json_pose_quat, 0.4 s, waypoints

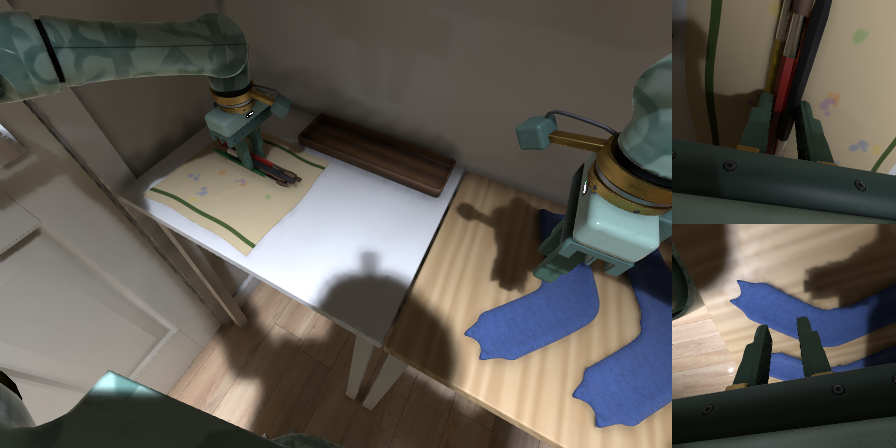R 430 -148 941, 0 -1 -100, 98 -19 0, 26. L 576 334 828, 1 -1 -100, -97 23 -1, 23. Base. Head 19 54. Camera 182 24 1257, 55 19 -81, 33 -95 0
{"right": {"position": [0.430, -0.148, 0.941], "rotation": [0.003, 0.771, 0.636, -0.004], "gripper": 0.026}, "left": {"position": [0.576, 0.334, 0.828], "rotation": [0.001, 0.621, -0.784, 0.005], "gripper": 0.023}, "base": [0.000, 0.000, 0.000], "head": [0.333, 0.943]}

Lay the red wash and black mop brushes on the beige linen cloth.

{"right": {"position": [0.430, -0.149, 0.941]}, "left": {"position": [0.577, 0.334, 0.828], "gripper": 0.038}}
